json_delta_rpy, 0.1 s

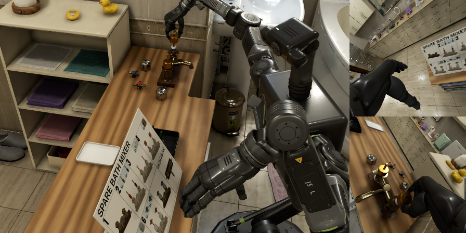R 295 -751 964, 0 0 -100, 97 25 0, 20, tips 15 22 124, 14 69 125, 6 45 62, -10 42 56, -22 42 51. L 406 392 1215, 0 0 -100, -100 0 0, 96, tips 15 12 123, 21 -106 124, 4 -106 125, -13 -107 122, -28 -104 102. Base. Camera 579 870 1838, -14 -76 -64, -99 16 2

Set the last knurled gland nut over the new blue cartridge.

{"right": {"position": {"x": -0.1, "y": -0.3, "z": -1.0}, "grip": 0.05}}
